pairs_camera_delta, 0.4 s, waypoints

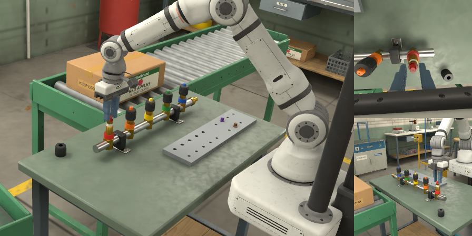R -213 -9 1571, -12 89 45, -56 31 -77, 24. Base. Camera 866, 12 -89 -45

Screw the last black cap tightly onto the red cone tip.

position x=-27 y=-17 z=-18 rotation rx=+2.2 ry=-15.8 rz=-7.9 grip=+26
